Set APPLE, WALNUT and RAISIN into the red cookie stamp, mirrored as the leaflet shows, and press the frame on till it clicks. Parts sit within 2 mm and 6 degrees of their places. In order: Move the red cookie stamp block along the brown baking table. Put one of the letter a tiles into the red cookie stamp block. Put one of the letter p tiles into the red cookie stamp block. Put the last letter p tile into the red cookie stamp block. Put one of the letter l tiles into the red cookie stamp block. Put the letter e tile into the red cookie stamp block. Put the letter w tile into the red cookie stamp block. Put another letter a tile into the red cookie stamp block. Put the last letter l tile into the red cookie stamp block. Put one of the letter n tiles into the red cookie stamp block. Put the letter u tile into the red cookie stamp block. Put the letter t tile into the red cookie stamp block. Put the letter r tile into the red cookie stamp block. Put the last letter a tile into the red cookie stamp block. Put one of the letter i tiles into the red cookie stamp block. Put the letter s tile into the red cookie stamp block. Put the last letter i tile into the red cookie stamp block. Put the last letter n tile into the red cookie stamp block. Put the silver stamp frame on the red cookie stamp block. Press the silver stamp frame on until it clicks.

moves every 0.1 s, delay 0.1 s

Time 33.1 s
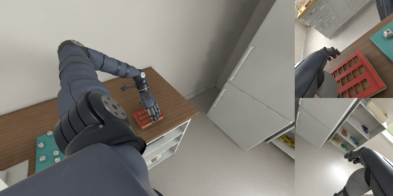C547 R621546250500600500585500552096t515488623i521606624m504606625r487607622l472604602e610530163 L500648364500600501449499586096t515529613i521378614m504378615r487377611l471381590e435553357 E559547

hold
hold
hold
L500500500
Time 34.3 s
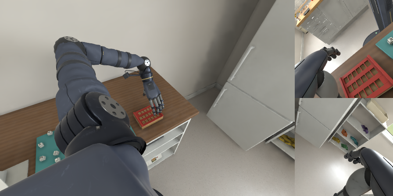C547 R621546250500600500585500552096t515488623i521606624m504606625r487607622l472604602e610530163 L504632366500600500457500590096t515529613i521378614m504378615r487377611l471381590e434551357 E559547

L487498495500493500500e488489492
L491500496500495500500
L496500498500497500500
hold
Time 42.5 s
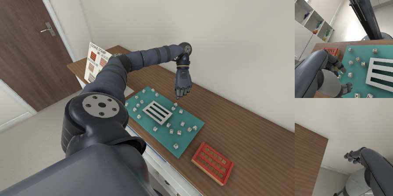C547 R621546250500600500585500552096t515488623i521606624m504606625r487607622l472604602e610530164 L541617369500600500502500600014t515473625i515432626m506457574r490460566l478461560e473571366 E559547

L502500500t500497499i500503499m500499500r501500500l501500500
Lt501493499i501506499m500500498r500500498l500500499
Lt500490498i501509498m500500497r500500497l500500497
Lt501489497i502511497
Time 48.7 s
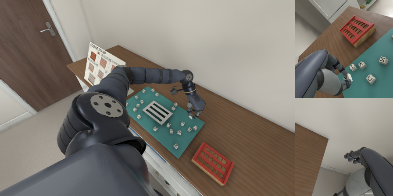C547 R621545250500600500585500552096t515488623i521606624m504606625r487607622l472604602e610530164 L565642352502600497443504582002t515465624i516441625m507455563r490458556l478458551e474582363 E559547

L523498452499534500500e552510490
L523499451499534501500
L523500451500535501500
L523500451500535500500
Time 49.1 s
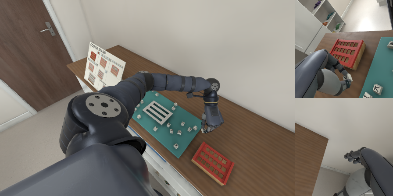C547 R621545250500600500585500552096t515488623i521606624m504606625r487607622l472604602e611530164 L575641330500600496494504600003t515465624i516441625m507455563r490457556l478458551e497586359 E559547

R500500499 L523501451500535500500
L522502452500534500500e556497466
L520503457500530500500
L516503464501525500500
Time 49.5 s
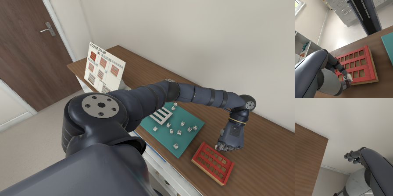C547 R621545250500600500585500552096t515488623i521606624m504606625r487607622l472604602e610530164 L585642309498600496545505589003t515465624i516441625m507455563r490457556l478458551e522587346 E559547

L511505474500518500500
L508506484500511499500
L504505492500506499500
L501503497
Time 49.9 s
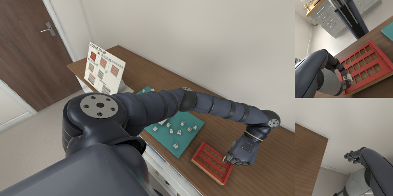C547 R621545250500600500585500552096t515488623i521606624m504606625r487607622l472604602e610530164 L590645299497600497566504575003t515465624i516441625m507455563r490457556l478458551e535586334 E559547

hold
hold
hold
L501504501
L501508502
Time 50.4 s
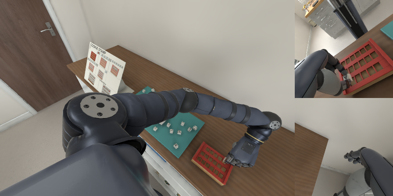C547 R621545250500600500585500552096t515488623i521606624m504606625r487607622l472604602e610530164 L590645298498600497567504575003t515465624i516441625m507455563r490457556l478458551e536587332 E559547

L501509501
L501507500
L500505500
L499504500
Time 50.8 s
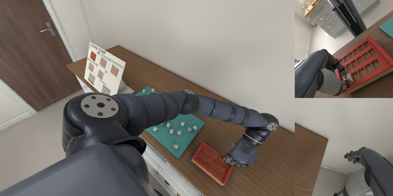C547 R621545250500600500585500552096t515488623i521606624m504606625r487607622l472604602e610530164 L591649299498600497566504575003t515465624i516441625m507455563r490457556l478458551e536588331 E559547

L500504500
L500504500
hold
hold
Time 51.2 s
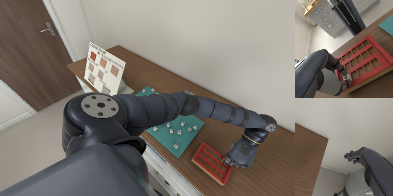C547 R621545250500600500585500552096t515488623i521606624m504606625r487607622l472604602e610530164 L591650299498600497566504575003t515465624i516441625m507455563r490457556l478458551e537589330 E559547

hold
Lt502493498i501506498
Lt499500500i500501500
Lt500502500i500498500
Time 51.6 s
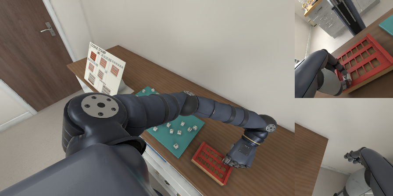C547 R621545250500600500585500552096t515488623i521606624m504606625r487607622l472604602e610530164 L591651299498600497566504575003t515465624i516441625m507455563r490457556l478458551e537589330 E559547

Lt500503500i500497500
Lt500504500i499496500
hold
Lm500500502r500501502l500501501
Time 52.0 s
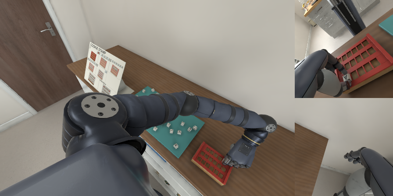C547 R621545250500600500585500552096t515488623i521606624m504606625r487607622l472604602e610530164 L591651299498600497566504575007t515469624i516438625m507455563r490457556l478458551e537589330 E559547

Li500499500m500503504r500502506l501502505
L499495500501500500500m500500505r500501504l500501503
L499486500503500498500m500500504r500503504l501502506
L499483499503497498500m500499507r500502504
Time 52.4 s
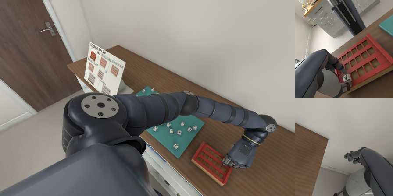C547 R621545250500600500585500552096t515488623i521606624m504606625r487607622l472604602e610530164 L590650299498600497566504575009t515470624i515435626m507457566r490458561l479460554e536588331 E559547

L499489498501493499500r500501505
L498495498500488500500m500500505l500500502e490499511
L496498499500481500500
L494498501500474500500l500500501
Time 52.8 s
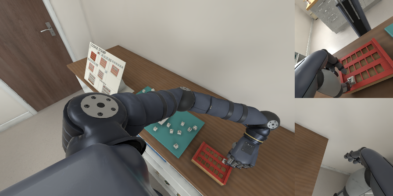C547 R621545250500600500585500552096t515488623i521606624m504606625r487607622l472604602e610530164 L590645298500600500558500581010t515470624i515435626m507456573r490460565l479461559e533587335 E559547

L492498503500469500500
L490497507500467500500
L489497510499466499500
L489498513499466499500e458502525
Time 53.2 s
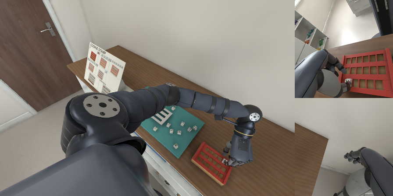C547 R621546250500600500585500552096t515488623i521606624m504606625r487607622l472604602e610530164 L587644299499600501517499599010t515470624i515435626m507456574r490460566l479461559e520591345 E559547

L487498517500466500500
L486498520500465500500
L485498522499465500500
L483499525499466500500
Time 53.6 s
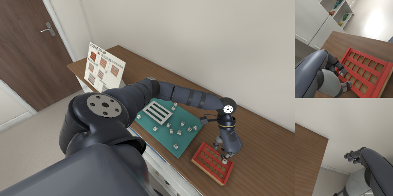C547 R621546250500600500585500552096t515488623i521606624m504606625r487607622l472604602e610530164 L581643307500600501464499593010t515470624i515435626m507456574r490460566l479461559e501591355 E559547

L482498527500466500500
L481498529500466500500
L480499532500466500500
L478499534500466500500
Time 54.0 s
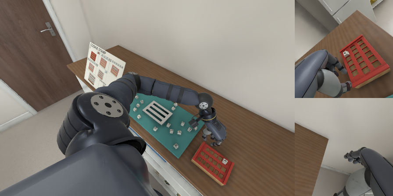C547 R621546250500600500585500552096t515488623i521606624m504606625r487607622l472604602e610530163 L573642319500600500422500562010t515470624i515435626m507456574r490460566l479461559e481588360 E559547

L476499536500466500500
L474499537500465500500
L473499538500465500500
L471500539500466500500
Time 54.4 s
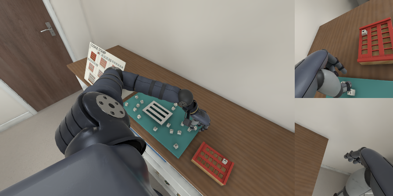C547 R621546250500600500585500552096t515488623i521606624m504606625r487607622l472604602e610530163 L563642335500600500401500514010t515470624i515435626m507456574r490460566l479461559e463582362 E559547

L469500541500466501500
L468500541500465501500
L467501540500465500500
L464502540500465500500
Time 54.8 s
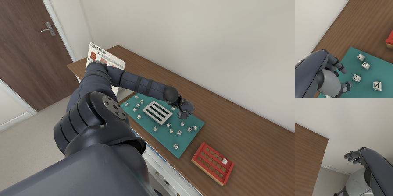C547 R621546250500600500585500552096t515488623i521606624m504606625r487607622l472604602e610530164 L549641353500600500408500462010t515470624i515435626m507456574r490460566l479461559e449575361 E559547

L462501539500466500500
L460501538500466500500
L459503537500465501500
L457504535500465501500
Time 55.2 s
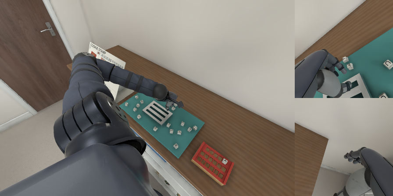C547 R621546250500600500585500552096t515488623i521606624m504606625r487607622l472604602e610530164 L532642370501600500439500420010t515470624i515435626m507456574r490460566l479461559e441565359 E559547

L456504532500465500500
L454505529500466500500
L452506526500466501500
L455507520500468501500
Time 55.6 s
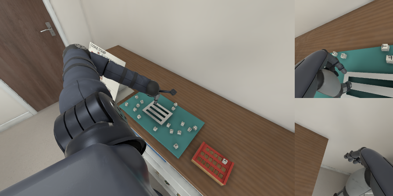C547 R621546250500600500585500552096t515488623i521606624m504606625r487607622l472604602e610530164 L512644385501600500488500401010t515470624i515435626m507456574r490460566l479461559e437557358 E559547

L460508514500472501500
L468509509500478501500
L478508505500485500500
L487506502500491500500
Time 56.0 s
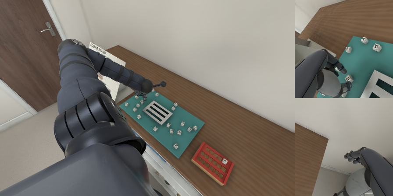C547 R621546250500600500585500552096t515488623i521606624m504606625r487607622l472604602e610530164 L494647392500600500531500405010t515470624i515435626m507456574r490460566l479461559e436553358 E559547

L494504500
L499502499500499501500
L500501499
hold
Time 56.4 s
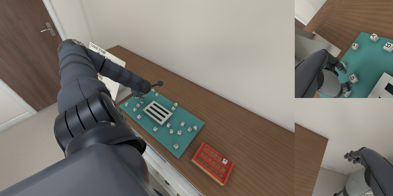C547 R621546250500600500585500552096t515488623i521606624m504606625r487607622l472604602e610530164 L490649392500600500539500408010t515470624i515435626m507456574r490460566l479461559e436554358 E559547

hold
L502505502
L503511504500499500500
L502512503
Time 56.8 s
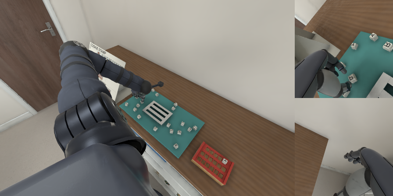C547 R621546250500600500585500552096t515488623i521606624m504606625r487607622l472604602e610530164 L491651393500600500539500408010t515470624i515435626m507456574r490460566l479461559e436555358 E559547

L501510501
L500507500
L500505499
hold
